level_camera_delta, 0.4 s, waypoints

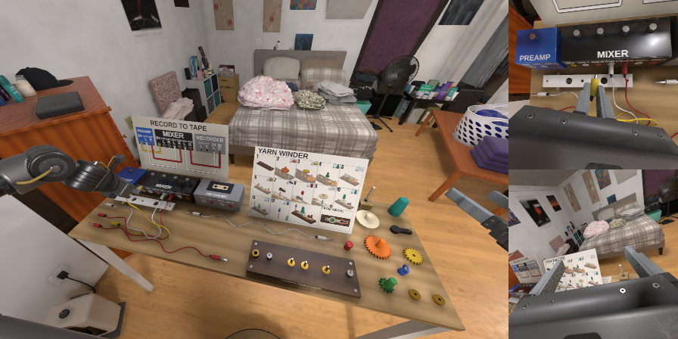R 472 290 243, -11 7 99, 98 18 10, 110. L -470 516 466, 1 86 52, 89 23 -39, 12. Base. Camera 1439, 0 66 75, 100 0 0

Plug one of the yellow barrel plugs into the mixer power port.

R500500500 L440569530503481503488 B500500500
